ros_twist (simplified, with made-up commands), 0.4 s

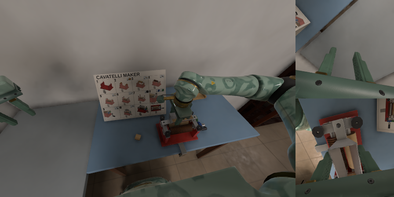R 368 -194 171, 2 0 -100, 100 0 2, 53. L 387 350 317, 0 -1 -100, -62 79 -1, 36. Base. Camera 144 -15 591, 66 -13 -74, -19 -98 0

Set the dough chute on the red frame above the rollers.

right_twist: {linear: {x: -0.018, y: -0.014, z: -0.007}, angular: {x: 0.00, y: -0.02, z: 0.00}}
right_gripper: {position: 0.043}
left_twist: {linear: {x: 0.000, y: 0.000, z: 0.000}, angular: {x: 0.00, y: 0.00, z: 0.00}}
left_gripper: {position: 0.036}
cmd_vel: {linear: {x: 0.000, y: 0.000}, angular: {z: 0.000}}
